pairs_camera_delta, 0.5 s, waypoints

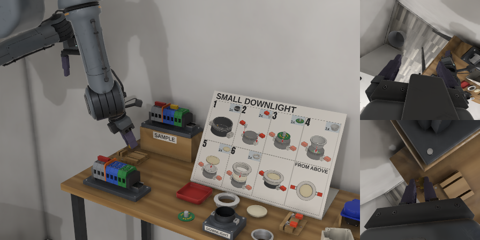R -180 84 1678, 33 79 52, 55 29 -78, 23. L -367 -172 1673, 0 93 36, 98 7 -19, 94. Base. Camera 707, 0 -93 -36

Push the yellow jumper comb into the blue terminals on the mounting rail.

R: position x=+20 y=+4 z=-95 rotation rx=-0.2 ry=-35.4 rz=-22.9 grip=-23 | L: position x=+0 y=+0 z=+0 | base forward=+0 left=+0 turn_left=+0.0
